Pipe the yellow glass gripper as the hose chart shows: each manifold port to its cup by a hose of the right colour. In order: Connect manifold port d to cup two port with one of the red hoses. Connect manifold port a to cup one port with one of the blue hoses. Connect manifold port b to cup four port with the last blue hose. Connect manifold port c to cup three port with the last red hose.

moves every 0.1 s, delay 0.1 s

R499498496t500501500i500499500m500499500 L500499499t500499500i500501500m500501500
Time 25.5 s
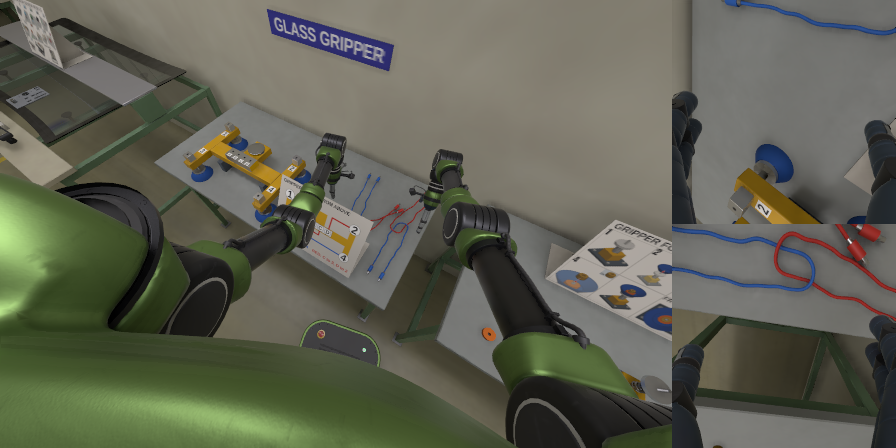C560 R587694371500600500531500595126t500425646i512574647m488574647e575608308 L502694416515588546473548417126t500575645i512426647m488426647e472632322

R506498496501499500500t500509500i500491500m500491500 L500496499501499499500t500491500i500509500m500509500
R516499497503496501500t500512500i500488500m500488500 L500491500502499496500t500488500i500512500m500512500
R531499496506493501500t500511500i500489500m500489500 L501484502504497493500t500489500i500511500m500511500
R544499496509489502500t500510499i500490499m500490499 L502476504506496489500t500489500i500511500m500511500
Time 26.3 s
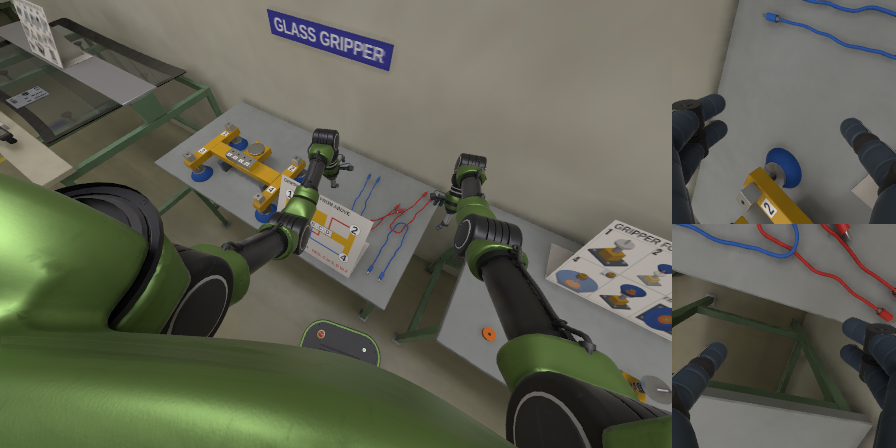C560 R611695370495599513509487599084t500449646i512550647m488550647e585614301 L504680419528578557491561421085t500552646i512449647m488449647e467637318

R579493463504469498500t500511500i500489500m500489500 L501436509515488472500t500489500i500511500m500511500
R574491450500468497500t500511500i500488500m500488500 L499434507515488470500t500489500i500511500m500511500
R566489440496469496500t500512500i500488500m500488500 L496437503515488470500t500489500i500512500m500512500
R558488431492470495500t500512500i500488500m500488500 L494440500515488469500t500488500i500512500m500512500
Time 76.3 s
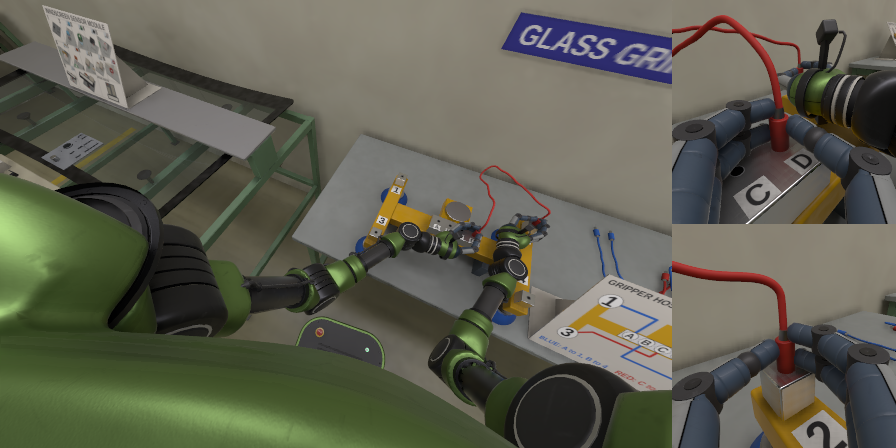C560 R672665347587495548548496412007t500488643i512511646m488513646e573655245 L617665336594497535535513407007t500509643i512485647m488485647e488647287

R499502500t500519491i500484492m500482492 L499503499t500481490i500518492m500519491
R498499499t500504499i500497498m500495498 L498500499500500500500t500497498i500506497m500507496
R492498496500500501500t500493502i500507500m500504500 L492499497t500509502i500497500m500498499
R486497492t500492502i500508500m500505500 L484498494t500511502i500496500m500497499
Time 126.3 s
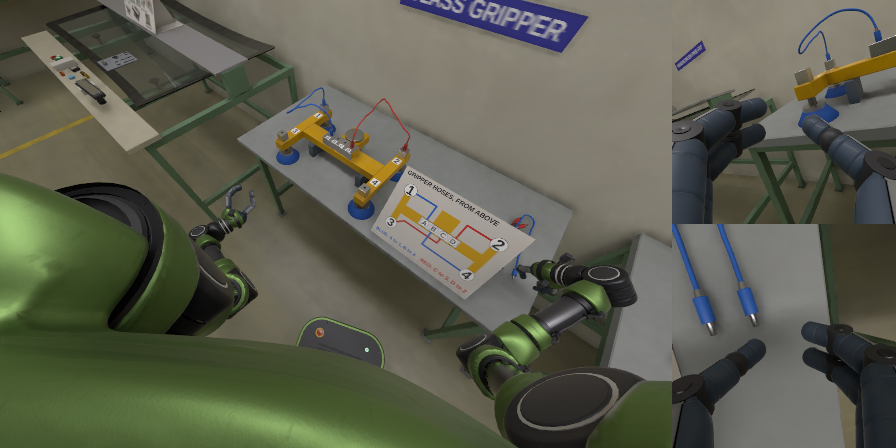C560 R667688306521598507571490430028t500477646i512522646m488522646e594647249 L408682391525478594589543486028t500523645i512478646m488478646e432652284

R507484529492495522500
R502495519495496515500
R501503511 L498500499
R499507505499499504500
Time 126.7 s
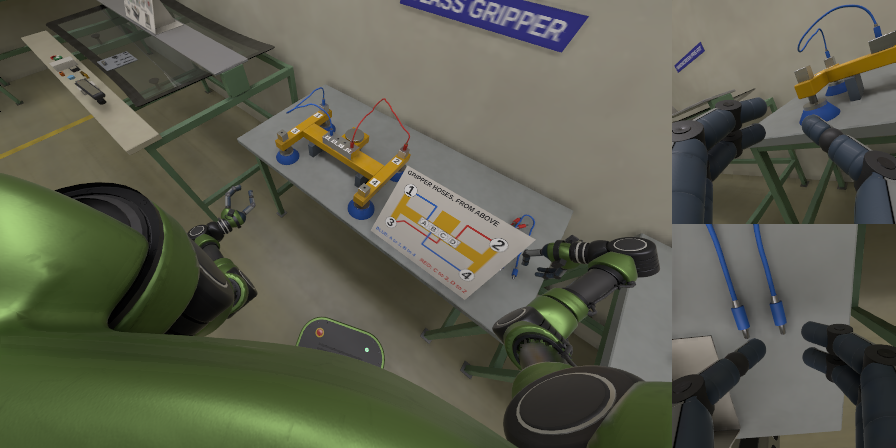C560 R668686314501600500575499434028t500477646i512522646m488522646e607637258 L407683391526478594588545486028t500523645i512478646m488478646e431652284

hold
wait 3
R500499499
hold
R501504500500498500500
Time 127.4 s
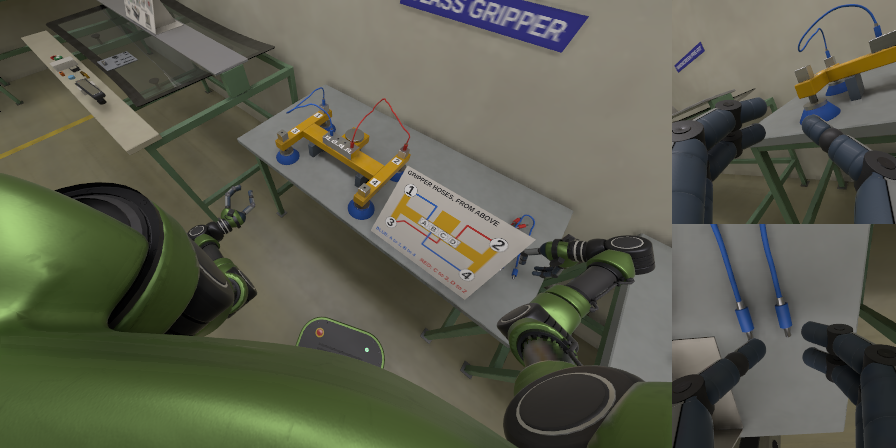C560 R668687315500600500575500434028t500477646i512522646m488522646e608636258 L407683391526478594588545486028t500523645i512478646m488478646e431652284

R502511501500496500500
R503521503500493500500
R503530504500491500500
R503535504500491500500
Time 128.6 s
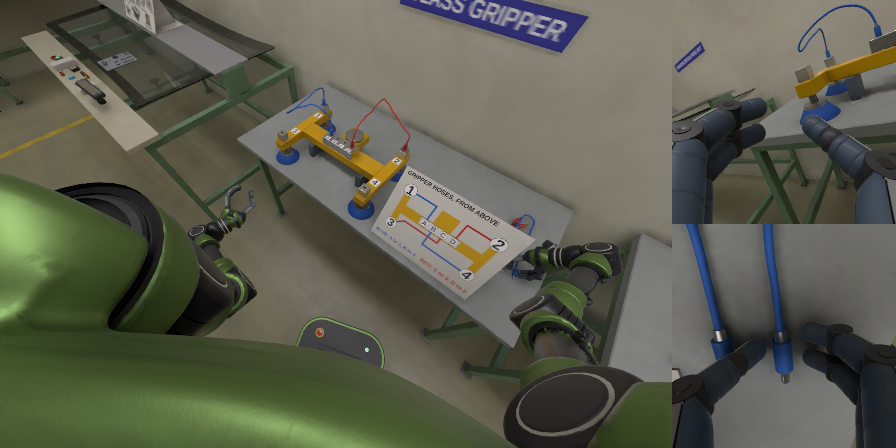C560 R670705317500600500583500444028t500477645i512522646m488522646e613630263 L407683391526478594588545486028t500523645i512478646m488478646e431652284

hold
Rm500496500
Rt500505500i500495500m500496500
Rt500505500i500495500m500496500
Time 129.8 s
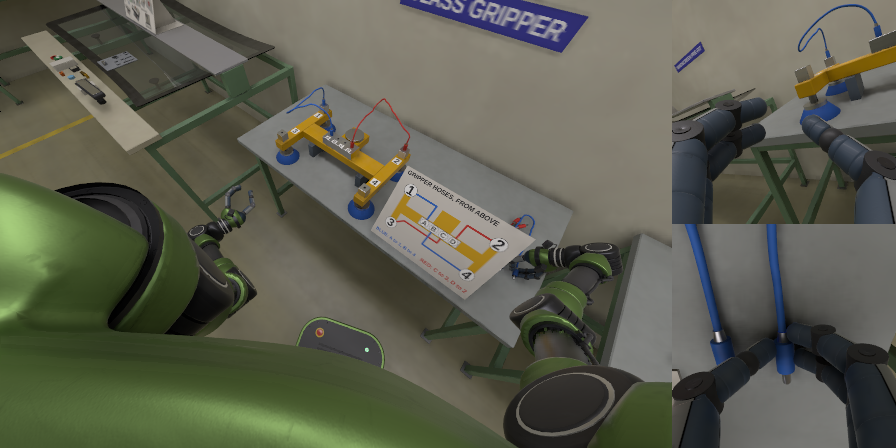C560 R670705317500600500583500444008t500487644i512510646m488513646e613630262 L407683391526478594588545486028t500523645i512478646m488478646e431652284

Ri500477488
hold
Rt500528484
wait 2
R502492501502501500500
R506482504505502499500
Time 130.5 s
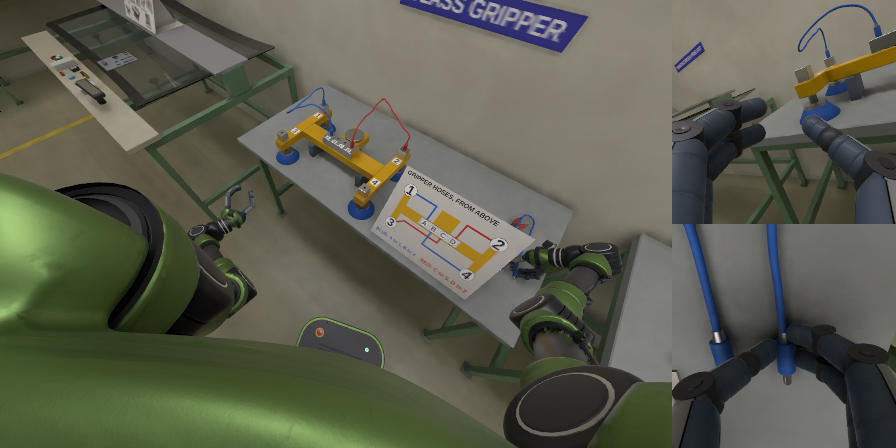C560 R670705317501600500583499444007t500488644i512510646m488514646e613630262 L407683391526478594588545486028t500523645i512478646m488478646e431652284

R510469506508504498500
R512458507510505497500
R513448507512506497500
R513440507515506497500
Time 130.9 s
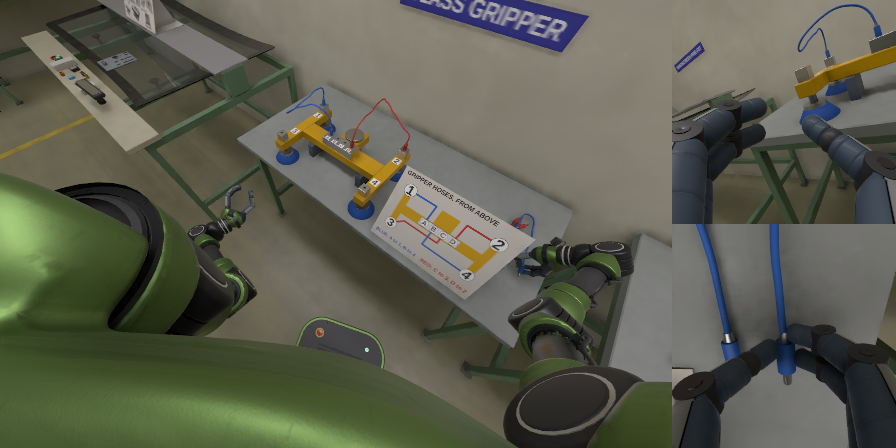C560 R673696319503600508581502441007t500488644i512510646m488514646e612632260 L407683391526478594588545486028t500523645i512478646m488478646e431652284

R513433507517506497500
R512428506518506496500
R512424505518506495500
R511422504518505495500
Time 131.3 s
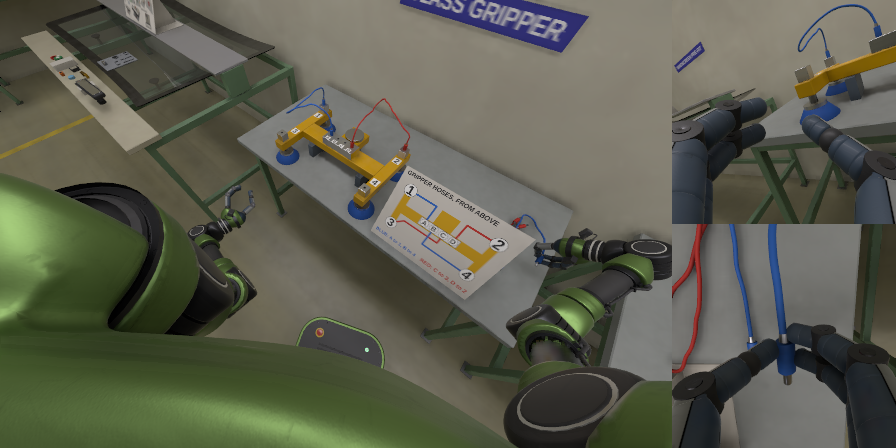C560 R678676322508597524577510437007t500488644i512510646m488514646e611634256 L407683391526478594588545486028t500523645i512478646m488478646e431652284

R510422503518504494500
R508422503518503494500
R507422502518502493500
R506421502517501492500
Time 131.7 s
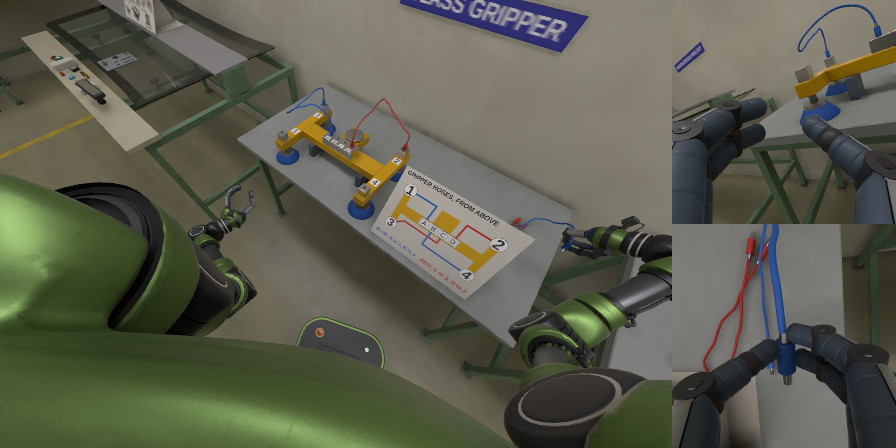C560 R681652323515590541575517436007t500488644i512510646m488514646e613634254 L407683391526478594588545486028t500523645i512478646m488478646e431652284

R505421502516499491500
R504421502515498490500
R503422502515498490500
R502422503514498489500
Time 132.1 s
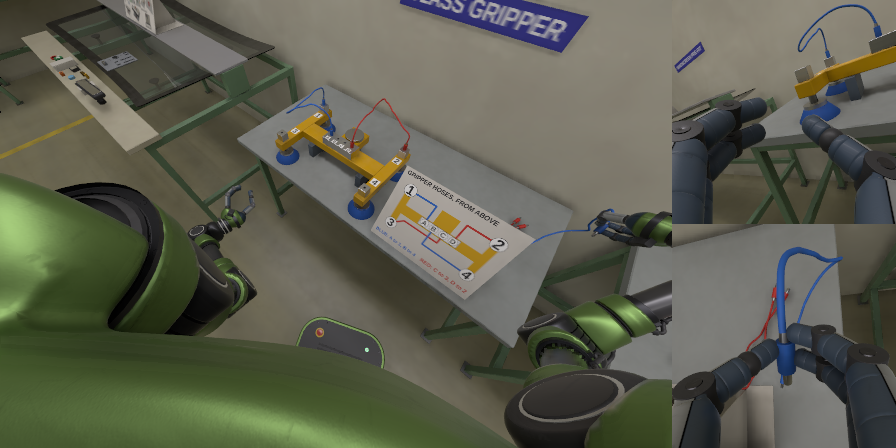C560 R683625325524578557577521440007t500488644i512511646m488514646e617631253 L407683391526478594588545486028t500523645i512478646m488478646e431652284

R502422503514498489500
R502421502514498489500
R501421501514498489500
R499421500514498488500
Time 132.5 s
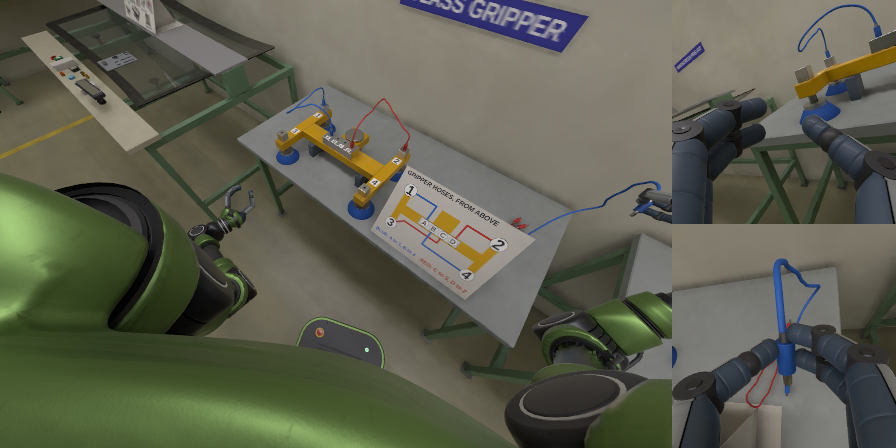C560 R684603326530568567580520444007t500488644i512511646m488514646e622625254 L407683391526478594588545486028t500523645i512478646m488478646e431652284

R496421500513498488500
R494422500513498488500
R491422500513498488500
R487423500513497487500
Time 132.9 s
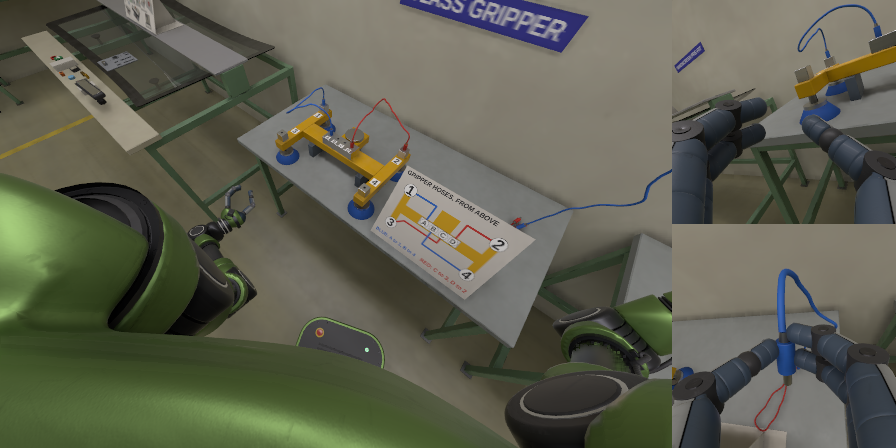C560 R684579327536554576584517448007t500488644i512511646m488514646e628618255 L407683391526478594588545486028t500523645i512478646m488478646e431652284

R484423501513496487500
R481423501513496488500
R479425502513495488500
R476426502513495488500
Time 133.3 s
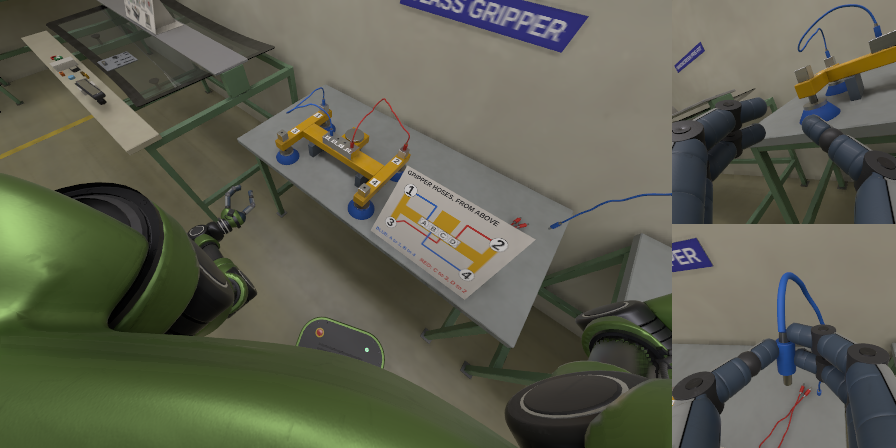C560 R679552328539536585588512454007t500488644i512511646m488514646e633610257 L407683391526478594588545486028t500523645i512478646m488478646e431652284

R472427503513494489500
R469428504513494489500
R465431504513493490500
R464434505512493490500
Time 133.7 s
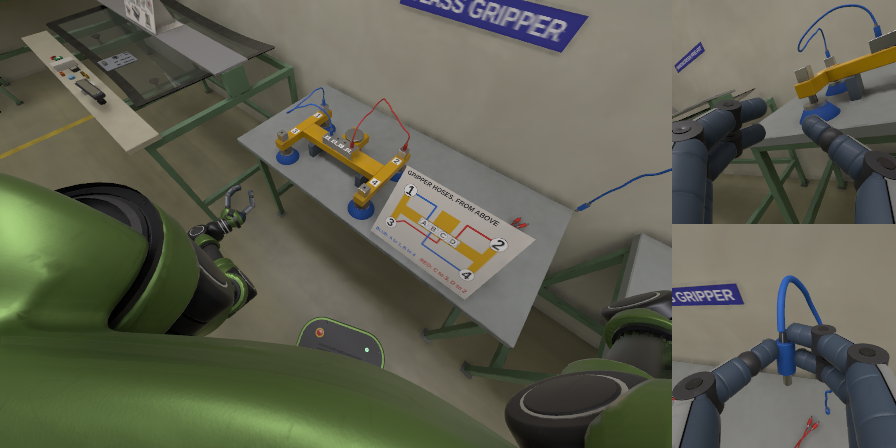C560 R671533329538522590591508460007t500488644i512511646m488514646e637601260 L407683391526478594588545486028t500523645i512478646m488478646e431652284

R464441504511493491500
R466448503510493492500
R469457502509494493500
R473463501507495495500
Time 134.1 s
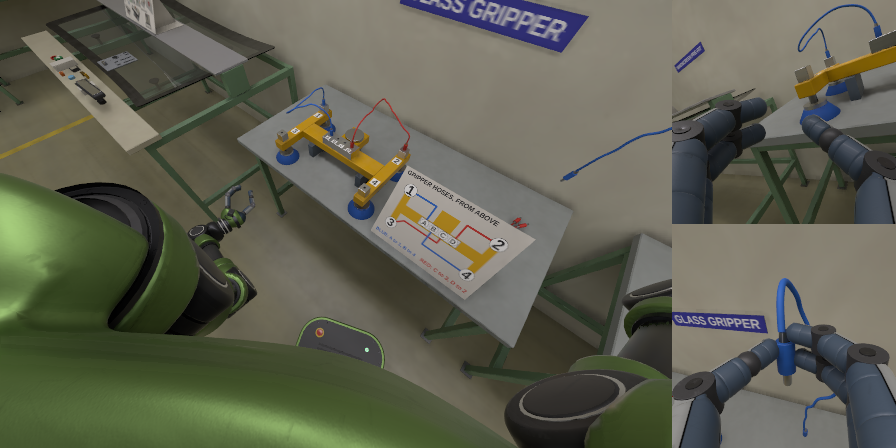C560 R661515331532508594594503467007t500488644i512511646m488514646e639593263 L407683391526478594588545486028t500523645i512478646m488478646e431652284

R478471501506496496500
R483478500504497497500
R490487500503498498500
R494492499
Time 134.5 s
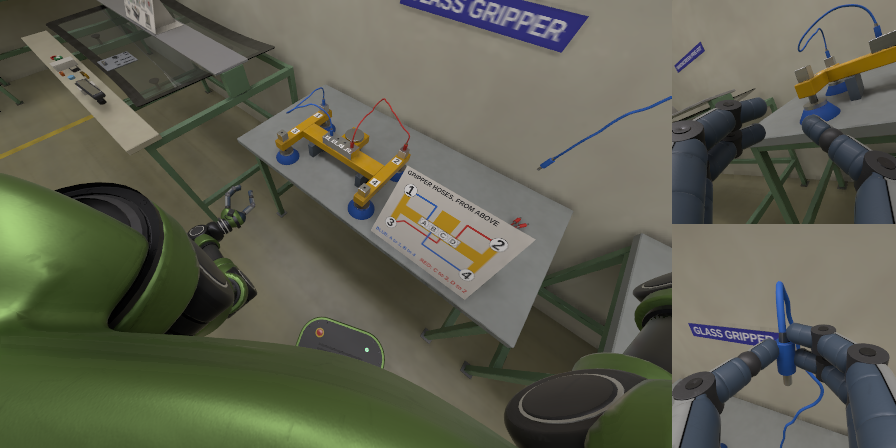C560 R654506331528502596596501472007t500488644i512510646m488514646e639589265 L407683391526478594588545486028t500523645i512478646m488478646e431652284

hold
hold
hold
hold
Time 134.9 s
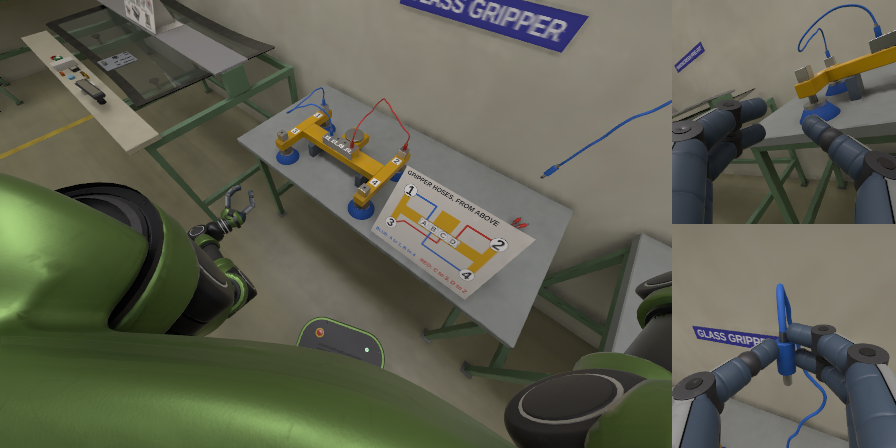C560 R653504332528501596596501472007t500488644i512511646m488514646e639589265 L407683391526478594588545486028t500523645i512478646m488478646e431652284

hold
hold
hold
hold
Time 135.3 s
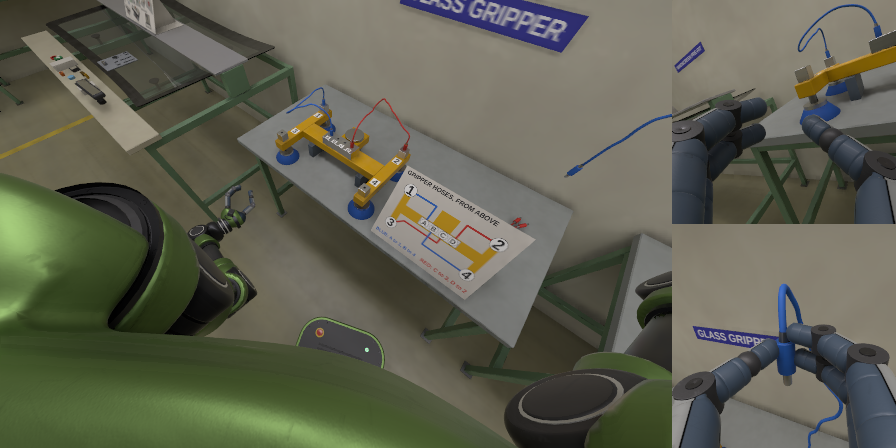C560 R653504332528500596596501472007t500488644i512511646m488514646e639589265 L407683391526478594588545486028t500523645i512478646m488478646e431652284

hold
hold
hold
hold
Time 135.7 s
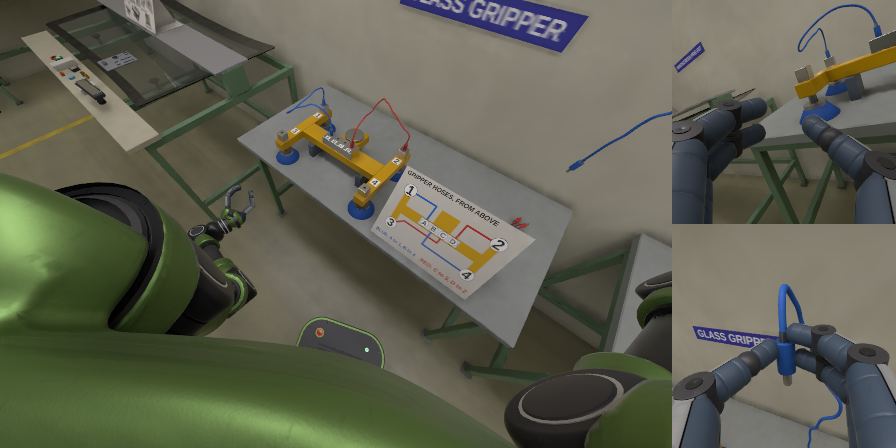C560 R653505332528500596596501472007t500488644i512511646m488514646e639589265 L407683391526478594588545486028t500523645i512478646m488478646e431652284

hold
hold
hold
hold
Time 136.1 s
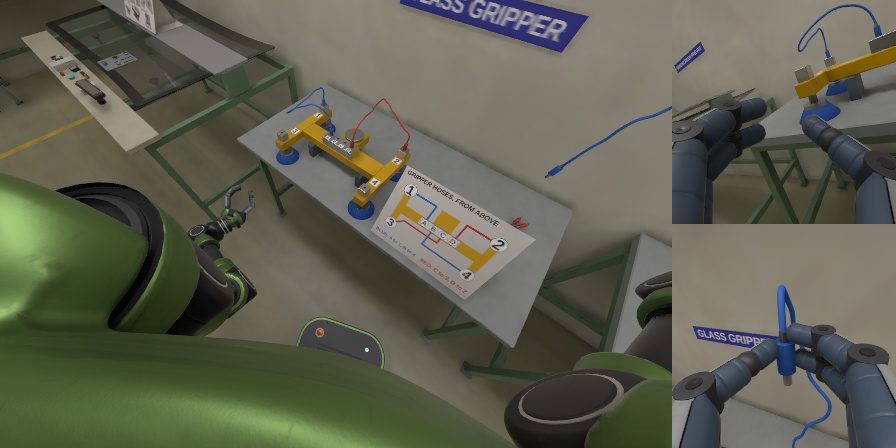C560 R653505332528501596596501472007t500488644i512510646m488514646e639589265 L407683391526478594588545486028t500523645i512478646m488478646e431652284

hold
hold
hold
hold
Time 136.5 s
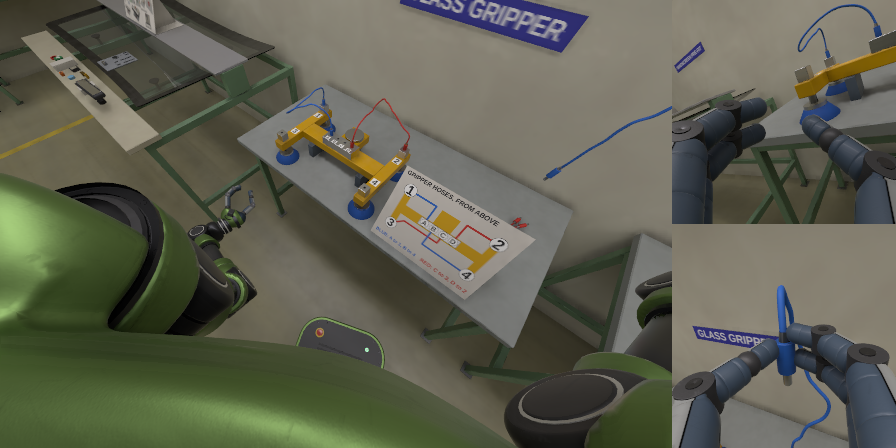C560 R653505332528501596596501472007t500488644i512510646m488514646e639589265 L407683391526478594588545486028t500523645i512478646m488478646e431652284

hold
hold
hold
hold
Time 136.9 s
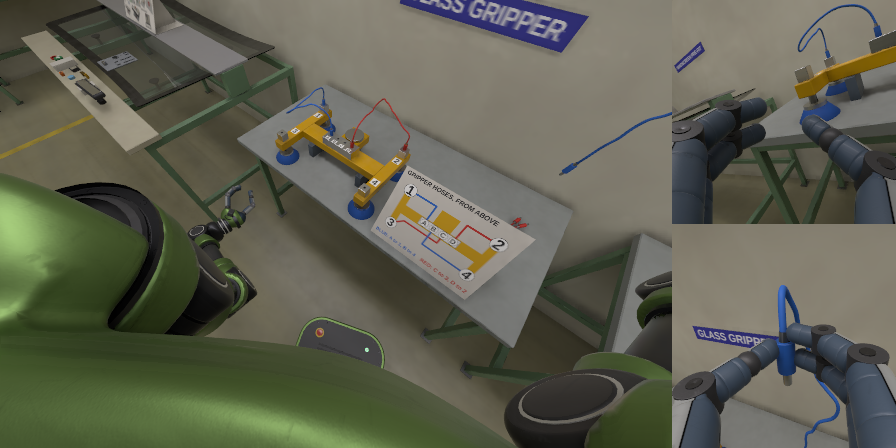C560 R653505332528500596596501472007t500488644i512510646m488514646e639589265 L407683391526478594588545486028t500523645i512478646m488478646e431652284

hold
hold
hold
hold
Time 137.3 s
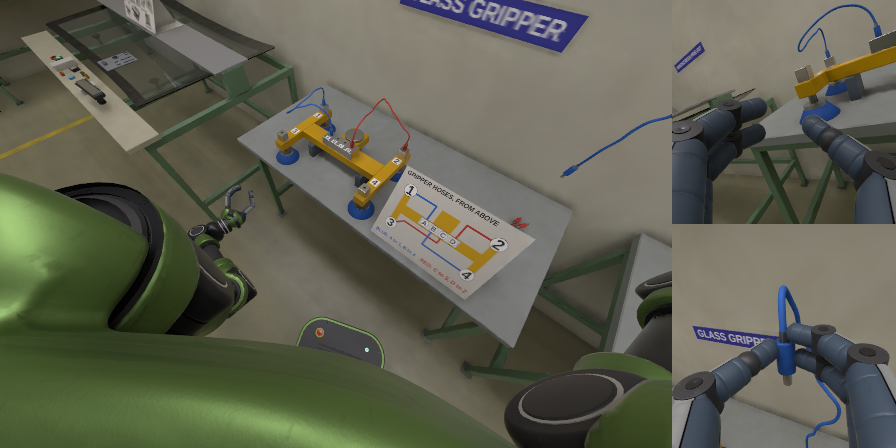C560 R653505332528500596596501472007t500488644i512510646m488514646e639589265 L407683391526478594588545486028t500523645i512478646m488478646e431652284

hold
hold
R486499501501499497500
R472499503502497495500
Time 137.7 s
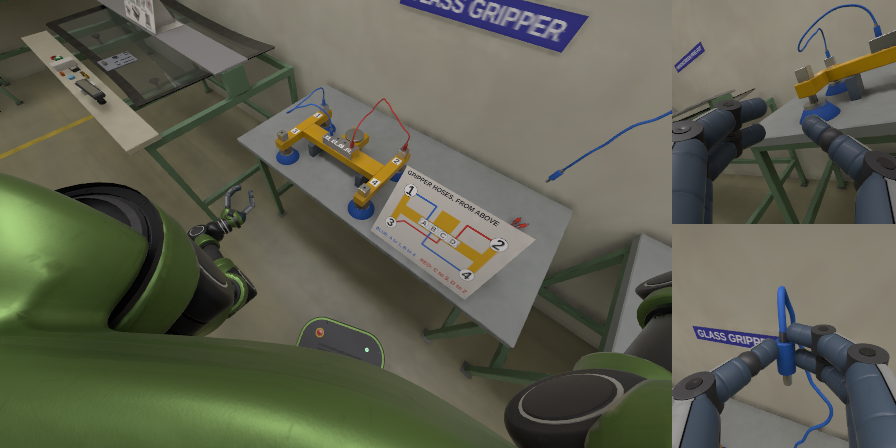C560 R653505332528500596596501472007t500488644i512510646m488514646e639589266 L407683391526478594588545486028t500523645i512478646m488478646e431652284

R454499506503496492500
R440498508504495491500
R426499509505494490500
R415499511506493489500
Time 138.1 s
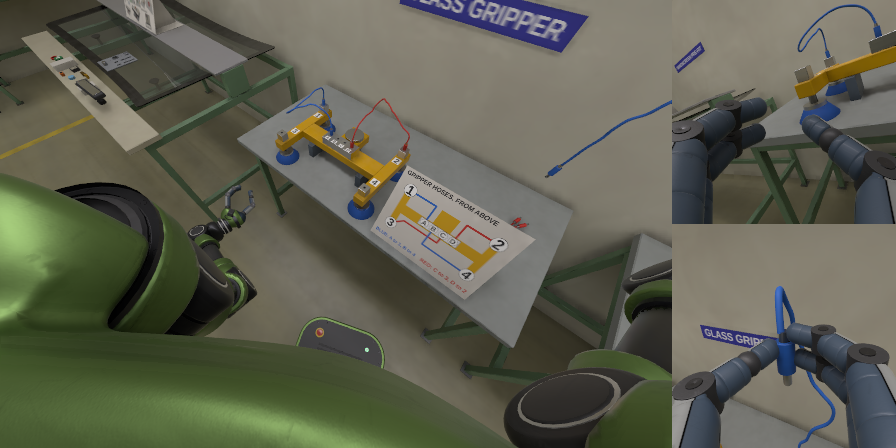C560 R640504334524496597597494476007t500488644i512510646m488514646e635592272 L407683391526478594588545486028t500523645i512478646m488478646e431652284

R408501513507491490500
R404501515507490492500
R402504516507489495500
R402505517507488497500
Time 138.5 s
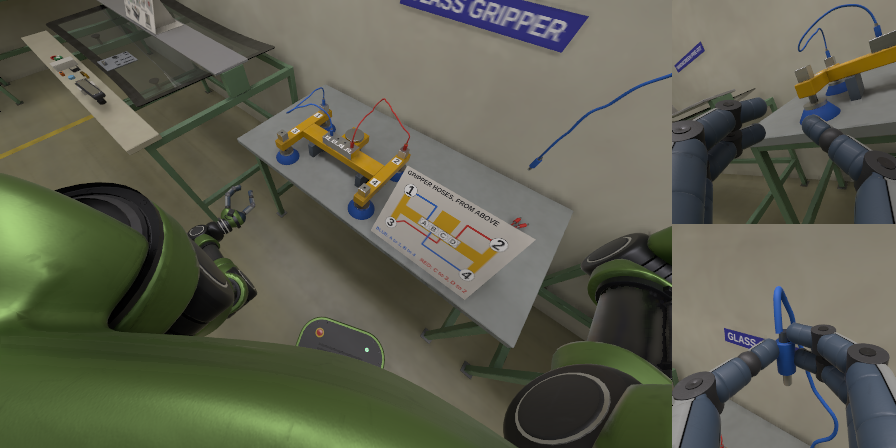C560 R612504338515487598598486484007t500488644i512511646m488514646e624595286 L407683391526478594588545486028t500523645i512478646m488478646e431652284

R403508517505487500500
R403510518504486502500
R404513517502485505500
R404516517500485507500
